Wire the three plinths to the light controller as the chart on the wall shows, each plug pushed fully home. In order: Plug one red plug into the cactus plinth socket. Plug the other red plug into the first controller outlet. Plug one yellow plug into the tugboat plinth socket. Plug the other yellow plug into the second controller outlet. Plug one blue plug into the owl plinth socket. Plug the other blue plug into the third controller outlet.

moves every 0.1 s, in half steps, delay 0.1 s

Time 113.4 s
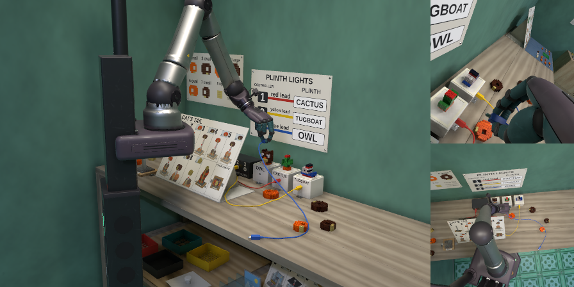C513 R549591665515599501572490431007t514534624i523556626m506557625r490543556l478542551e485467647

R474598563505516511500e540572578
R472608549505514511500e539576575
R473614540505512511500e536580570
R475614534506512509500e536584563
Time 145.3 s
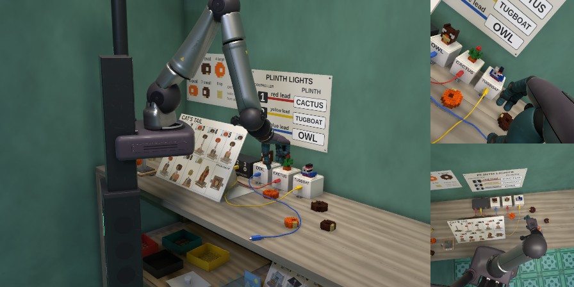C513 R551599609510598519568479571043t515518624i524576625m506576625r490540566l478539559e506471595

R479520433496456502500
R479522430496456502500
R478524428494456501500
R476524428493456503500
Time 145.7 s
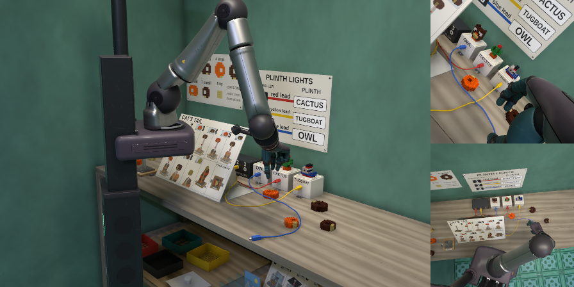C513 R547603597504598519546481587043t515518624i524576625m506576625r490540566l478539559e511476589

R474524427493456503500
R475526425492456501500
R474530424492456501500
R471532420489458502500
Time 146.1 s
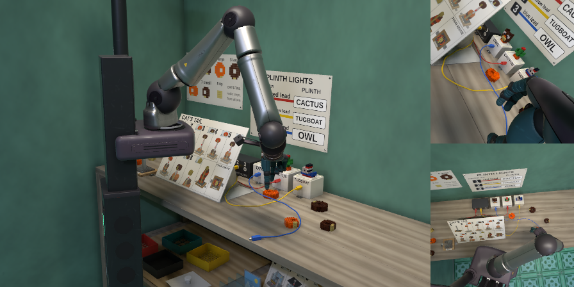C513 R543608584499599515520486597043t515518624i524576625m506576625r490540566l478539559e516483584

R469532421489458502500
R468534418487458501500
R468536418487458501500
R468538418486458499500e515538476
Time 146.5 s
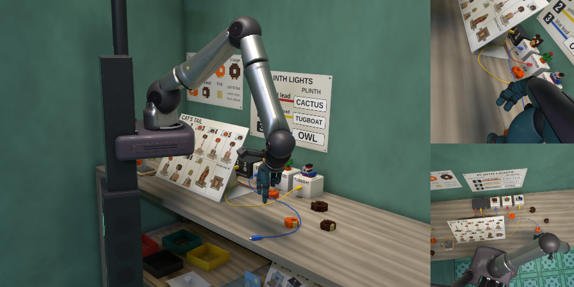C513 R537614569495600507494493600043t515518624i524576625m506576625r490540566l478539559e521490580

R468536428488462499500
R473534441491468499500
R481532462494480498500
R491530481496490499500
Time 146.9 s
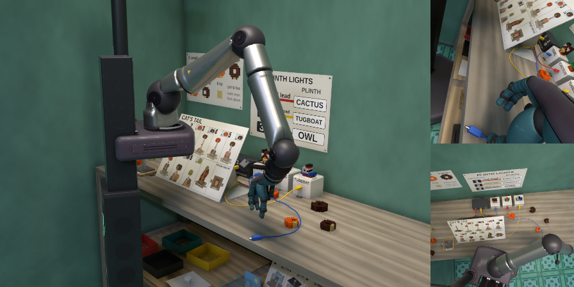C513 R532621556495600500472499596043t515518624i524576625m506576625r490540566l478539559e523497576

R495520494
R498510499
hold
hold
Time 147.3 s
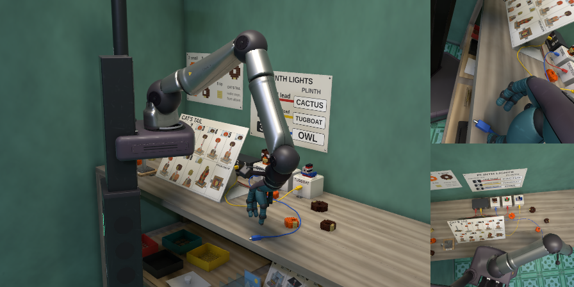C513 R532624554495600498470500595043t515518624i524576625m506576625r490540566l478539559e525500574

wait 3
R496498502
hold
R498498503
hold
hold
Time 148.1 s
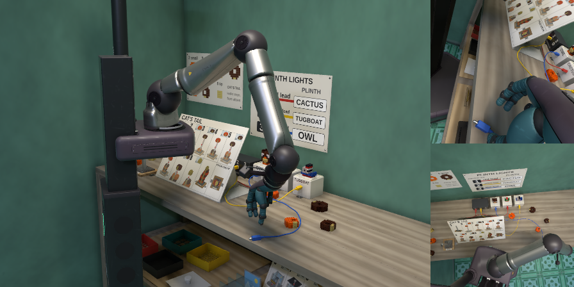C513 R532624554495600498470500595043t515518624i524576625m506576625r490540566l478539559e525500574

hold
R499526502500502500500t500503500i500497500m500497500
R500552503500504500500t500505500i500495500m500496500
R499570502m501496500
R497568500501504498500t500504500i500495500m501496500
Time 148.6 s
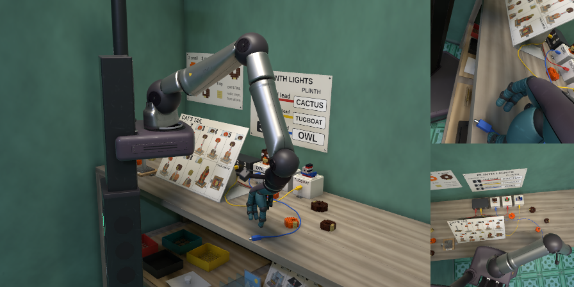C513 R532628555495600498471500596039t515520624i524574625m506573625r490540566l478539559e526504573

R497552500501502498500t500504500i500495500m500496500
R496536499t500504500m500496500
R497518500t500504500i500495500m500496500
Rt500504500i500495500m500496500
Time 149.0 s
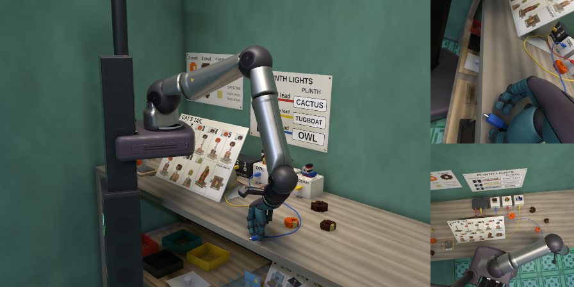C513 R532639554495600499472500596029t515525624i524568625m506569625r490540566l478539559e529512570

Rt500504500i500495500m500496500
Rt500504500i500495500m500496500
Rt500505500i500495500m500496500
Rt500504500i500495500m500496500
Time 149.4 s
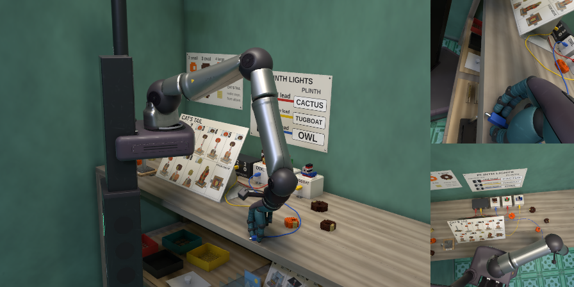C513 R532640555495600499472500596019t515529624i524562625m506564625r490540566l478539559e529513570

Rt500505500i500495500m500496500
Rt500505500i500495500m500496500
Rt500500499i499500500m500495500
Rt500502499i499498499m499500500
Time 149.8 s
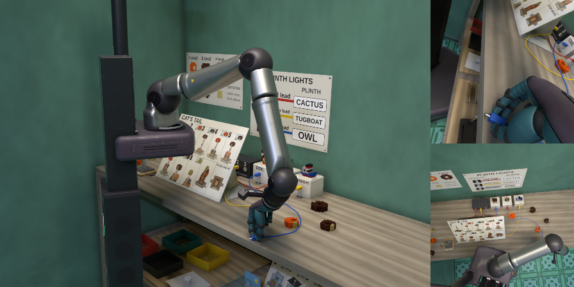C513 R532640555495600499472500596011t515533625i524557626m506559625r490540566l478539559e529513570

Rt501512497i499494498m500497498r500500499l501500499
Rt502522493i498489496m499493496r500500497l501500497
Rt503528489i497486494m499489494
Rt503526489r500500497
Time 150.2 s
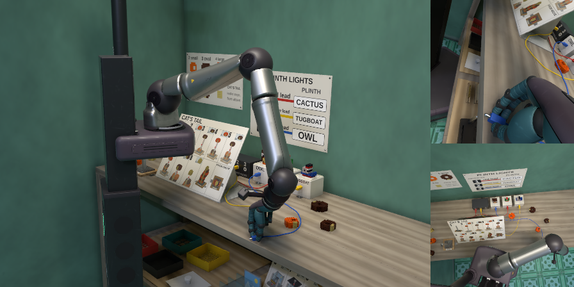C513 R532640555495600499472500596009t515534624i524557626m506558625r490540565l479539558e529513570

Rt503525490m500488495r500500497l501500498
Rl501501498
Ri498485495r500500497l501501498
R497488500r500500497l500500498e494488498
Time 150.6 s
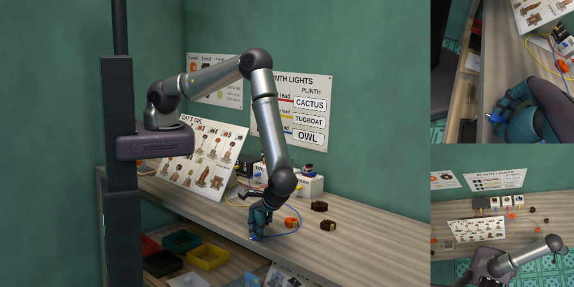C513 R532640555495600499472500596007t514535624i523557625m506558625r490540561l479539555e529513570

R497472500e492476501
R504450505500506500500i497486494m499488494r500501497l500500498e487460508
R512432511500512500500e484448515
R525422520503524500500
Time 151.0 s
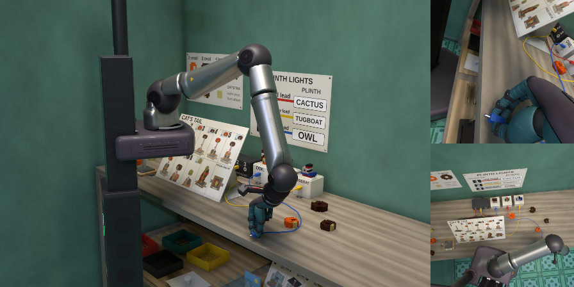C513 R532636555495600499473500596007t514535624i524556626m507558625r490540558l479540553e528509571

R536422529506534499500t504526490m498488494r500501499l500501499
R544426534506542499500
R547432534506544499500
R546436536506544499500i497487495r499501499l500501499
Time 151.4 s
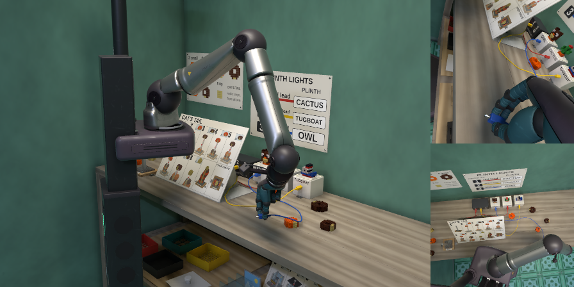C513 R538622559496600502491498600007t514535624i524556626m507558625r490542557l479541552e524499574

R546440536505544496500
R546442538505544496500
R548440540508546496500
R548438542508546496500e468452521
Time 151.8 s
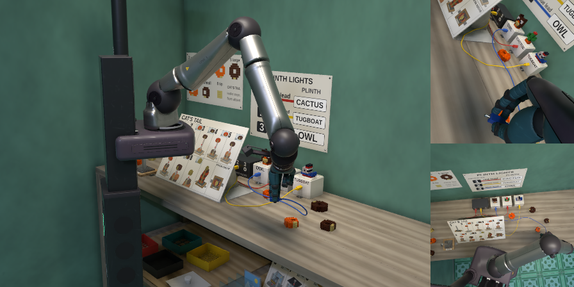C513 R547611566498600506519495598007t514535624i525556626m506558625r490542556l478542551e520490579

R547436544511544495500
R546434548512542494500
R545434550513542492500
R547432554514542491500
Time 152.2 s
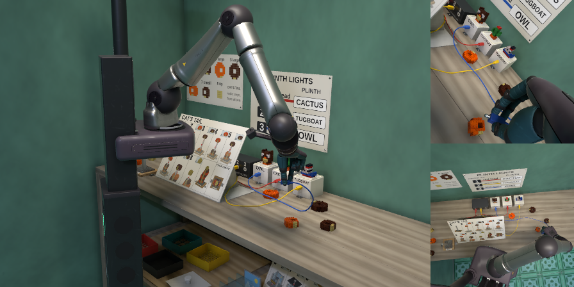C513 R556600574503599512545488588007t514535624i525556626m506558625r490542556l478542551e514481583

R547430558515542489500t505525489i496487494r500501500
R541428562515542489500
R535430567515540489500
R525436578514540488500
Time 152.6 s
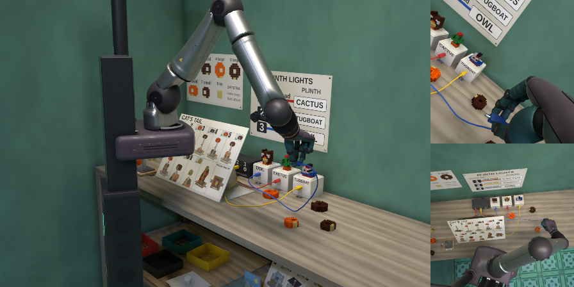C513 R566588584512598518566478572007t515535624i524556626m506558625r490543556l478542551e507473589

R515442585512542487500
R502448593508544489500
R490454596505544489500
R480462599503544492500
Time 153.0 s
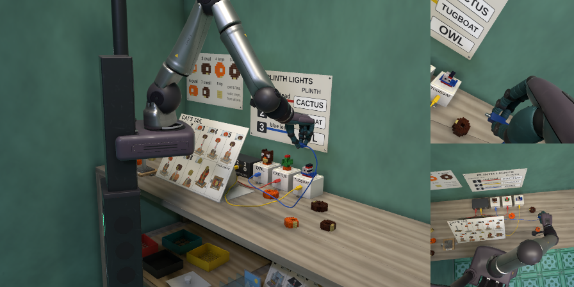C513 R570577599525595521580468551007t515535624i524556626m506558625r490543556l478542551e496464598

R473468602502542494500
R471474595501540496500
R468480585501534496500
R469484577500532497500
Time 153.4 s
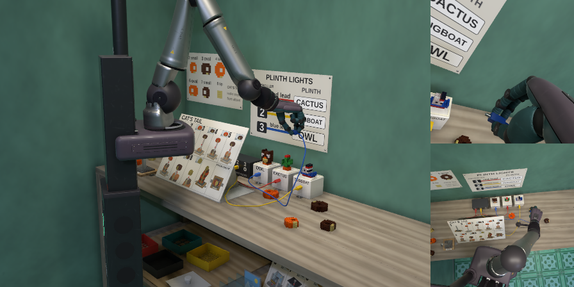C513 R567570617534593514589464528007t515535624i524557626m506558625r490543556l478542551e482458608

R471488570501530498500
R471490568500528500500
R470492565500526500500
R470492565500526500500
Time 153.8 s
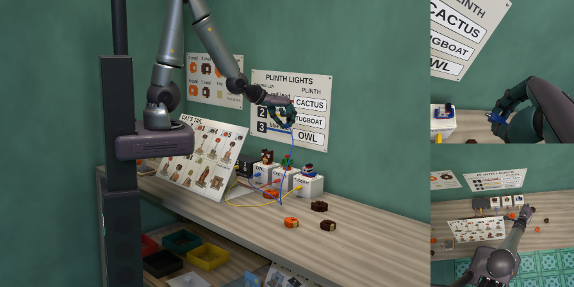C513 R562568631537593508592462511007t515535624i524557626m506558625r490543556l478542551e473456615

R469496567500528500500
R468500568500530503500
R466502571499532504500
R461510585501536506500
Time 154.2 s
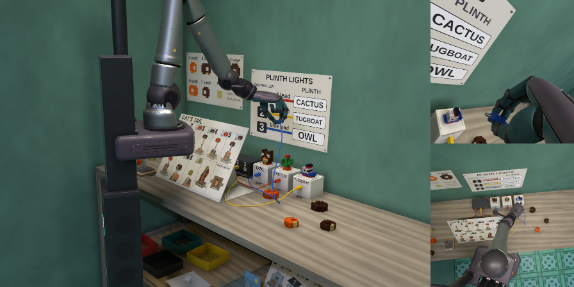C513 R557567643538593502592462496007t515535624i524557626m506558625r490543556l478542551e470455619

R454518598501540506500
R448534603501544508500t504524490i497485494m499488493
R446546602503544512500
R445560596507544515500e541544604
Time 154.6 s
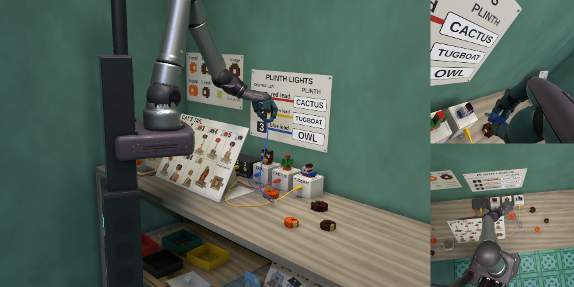C513 R550570660534594494590465474007t515535624i524556626m506558625r490543556l478542551e474458630

R447572590509542514500
R451584581511538515500
R456594572513536517500
R460600562514534515500
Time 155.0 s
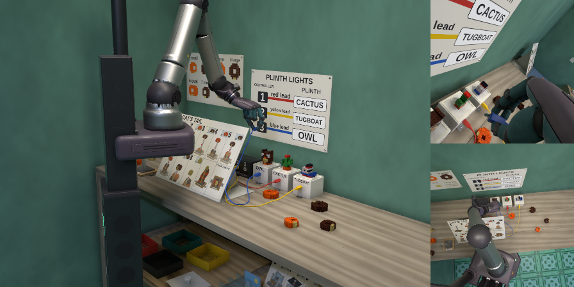C513 R540583677524597490583474450007t516534624i525556626m506557624r490543556l478542551e482467649

R461606558517530515500
R462608552518528513500
R464610550518528513500
R465612549518528513500e530580564
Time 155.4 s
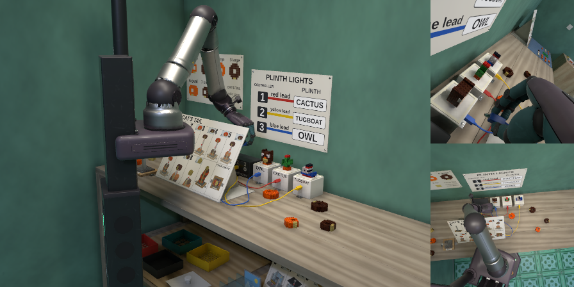C513 R532602689514599496572487432007t516534624i525556626m506557624r490543556l478542551e490479663

R467612545517526510500
R476602530513518507500
R485586514
R495562504503502502500
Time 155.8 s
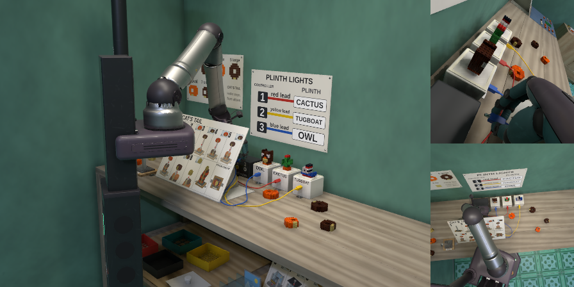C513 R527622697508600504561498421007t516534624i525556626m506557624r490543556l478542551e495494674

R498542499
R500522497
hold
hold
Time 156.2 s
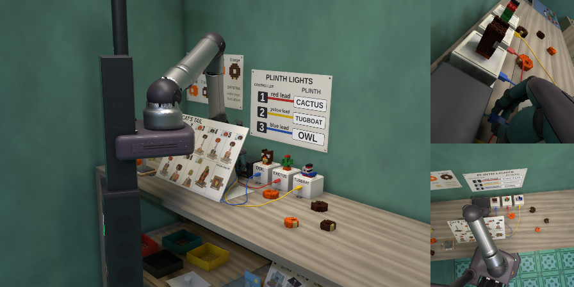C513 R526632698507600505560500420007t516534624i525556626m506557624r490543556l478542551e497501678

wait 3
R500498497
R501498496
hold
hold
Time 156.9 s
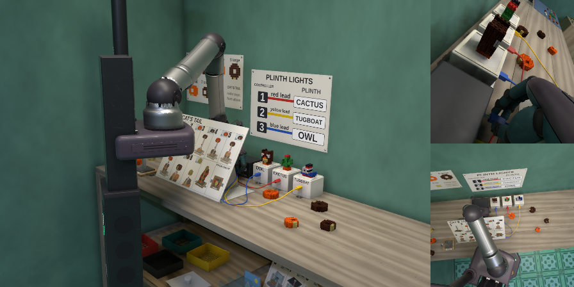C513 R526632698507600505560500420007t516534624i525556626m506557624r490543556l478542551e497501678

Ri495485494m499489495
hold
hold
R501498498501498498500
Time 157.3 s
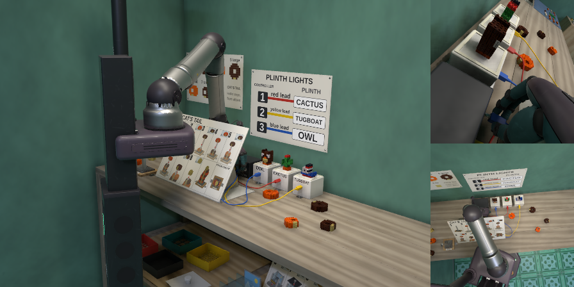C513 R526632698507600505560500420007t516534624i523556626m506557624r490543556l478542551e497501678

R503498500502498497500
R504496501
R506498502t503525490m500490495
R508498503
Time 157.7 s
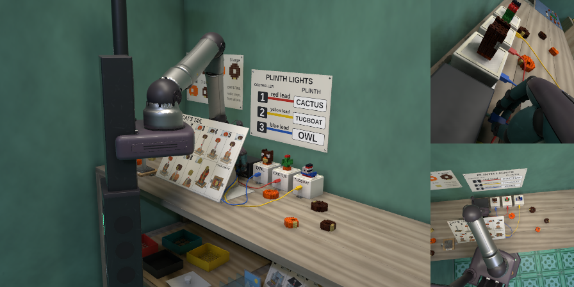C513 R527631698508600506561500421007t516534624i523556626m506557624r490543556l478542551e496501678

R508498503
R505498504
R503498502
hold
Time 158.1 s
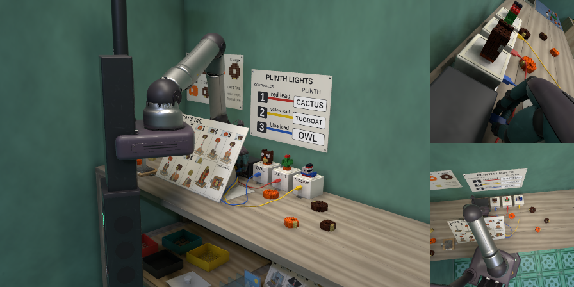C513 R528631699508600506561500421007t515534624i523556626m507557624r490543556l478542551e497502678

hold
hold
R503498502
R505498504
R506500505
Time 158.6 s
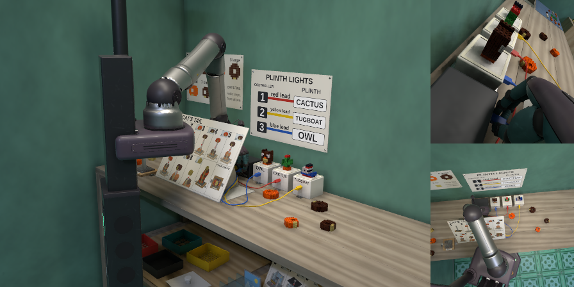C513 R529631699508600505561500421007t514535624i523556626m507557624r490543556l478542551e497502678

hold
hold
R502498504
hold
hold
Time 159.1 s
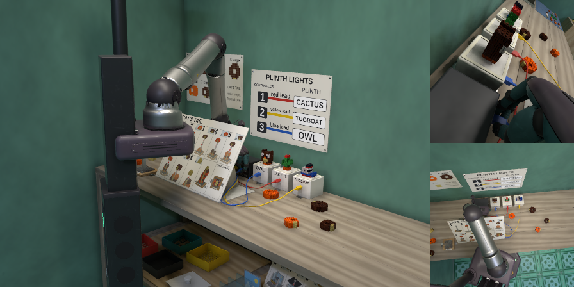C513 R529632699508600505561499421007t513535624i523556626m507558625r490543556l478542551e498502678

R502498501501504498500t507534484i497480490m499484491
R502500501501508498500t507538481i496478489m498482490
R502500501501510498500t508539480i497477489m497481490
R500500503502510501500i497478489
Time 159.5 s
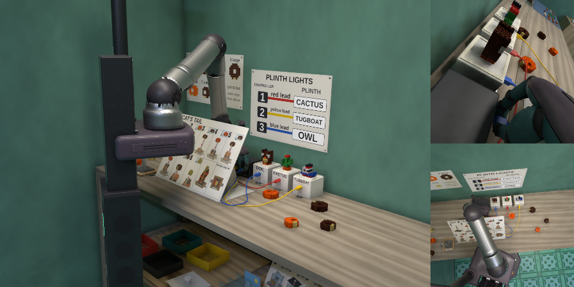C513 R529632699508600505558499419006t513535624i523555625m510557624r490543556l478542551e498503678

Rm495481490
R500498503t510539479
R500498503501502498500
hold
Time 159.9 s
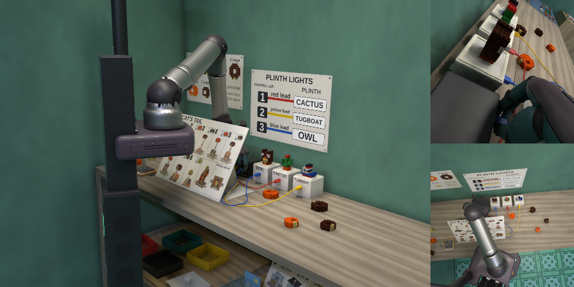C513 R530632700508600505555500417006t512535624i523555625m505557625r490543556l478542551e499503678

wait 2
Rt512540479
hold
R502498501
hold
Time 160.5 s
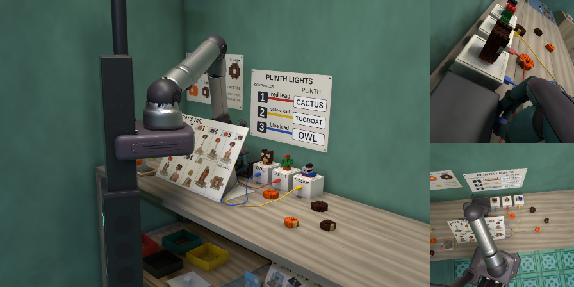C513 R529632700509599505555500416006t512535624i523555625m505557625r490543556l478542551e498503678

R505498504e495502504
R506500505501502498500
R510498507
R511498508503504500500
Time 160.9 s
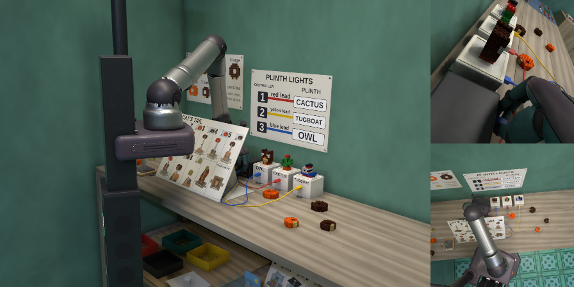C513 R530632700509599505555500416006t512535624i523555625m504557625r490543556l478542551e498503678

R513498509
R513498512
R513498512502500497500
R513498512t515540479
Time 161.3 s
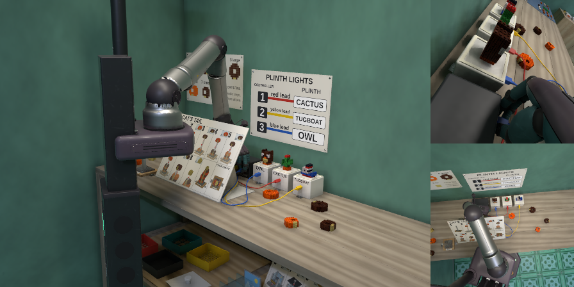C513 R530632700508600505553500415006t510535624i523555625m504558625r490543556l478542551e498504678

hold
hold
R506498505t508522492i498489495m501490495
R502498501t499500500i500499500m500499500
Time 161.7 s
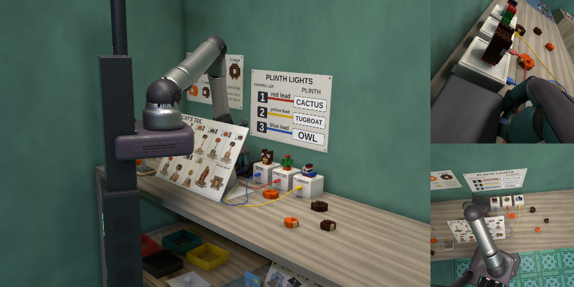C513 R531632701509599505553500415006t511535624i523555625m504557625r490543556l478542551e498504678

R498498499t500498500i500502500m500502500
R495498494t500496500i500504500m499504500
R493494493t502491500i500513500m499511500r500499502l500499501
R493488493t504479499i501522499m500524499r500500504l501498505
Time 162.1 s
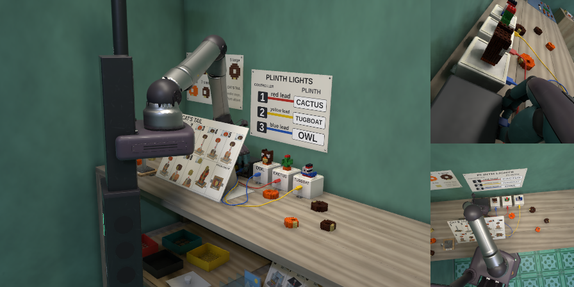C513 R531632701510599506553500415013t510531624i522558625m504561625r490543556l478542551e498504678

R491474491t504475500i500526500m501525500r500499504l500499504
R491458489t503481500i501521500m502518500r500497504l501498504
R495440479t501491500i501511500r500498504l500499504
R503426465499500502500r500499504l501499504
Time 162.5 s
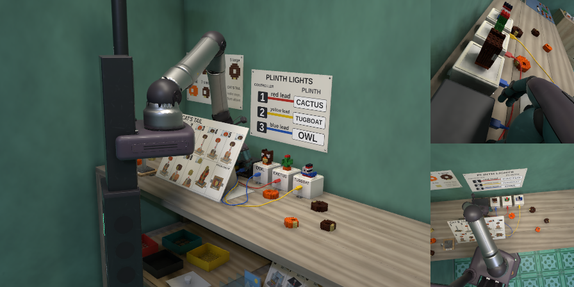C513 R529626700510599506553500415065t514507624i523586626m505587625r490541561l478539555e497500677

R520420445498502503500r500500504e498430444
R536420427499504504500r500500502e504430434
R551430413501510506500t501500500r500500502l500500501e513436428
R558442403503514507500r500500501e521446426
